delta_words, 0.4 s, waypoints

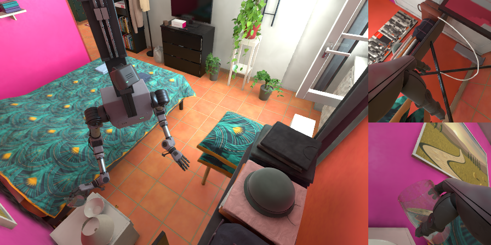R -809 1381 525, -51 44 -74, -54 -83 -12, 87, tips 16 -5 124, 25 99 126, 5 94 126, -15 91 122, -38 93 108. L -20 1298 753, 60 71 -37, -27 62 74, 96, tips 15 12 123, 26 -105 124, 5 -106 125, -16 -106 122, -40 -102 103. Base. Camera 1531, -1 73 69, 100 1 0

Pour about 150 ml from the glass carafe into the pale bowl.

R right 4 tipaway 1 tipleft 3 close 16t505553494i500480503m499482498r500503500l500500500 L near 1 B500500500
